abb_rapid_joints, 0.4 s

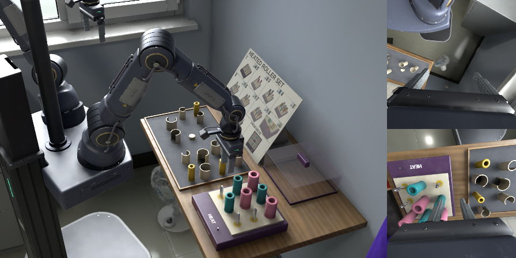R joints 24 19 -13 105 -17 46 -7, 362 -448 146, 0 0 -100, 31 95 0, 41. L joints -32 -15 -16 111 -23 90 19, 282 257 370, 0 0 -100, 0 100 0, 110. Torso joints 531. Base. Camera -458 -1268 1161, 51 62 -60, 78 -62 2
T_ROB_R: MoveAbsJ [24.3,18.7,-12.8,105.3,-16.9,45.5,-7.2], vmax, fine, tool0;
T_ROB_R: g_MoveTo 41.1;
T_ROB_L: MoveAbsJ [-32.4,-15.1,-15.5,110.8,-23.1,90.2,18.9], vmax, fine, tool0;
T_ROB_L: g_MoveTo 110.0;
Set_torso [531.1];
Set_base [0.0,0.0,0.0];

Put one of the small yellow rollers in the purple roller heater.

T_ROB_R: MoveAbsJ [15.7,25.2,-9.1,104.9,-20.9,43.6,8.8], vmax, fine, tool0;
Set_base [0.0,0.3,0.0];
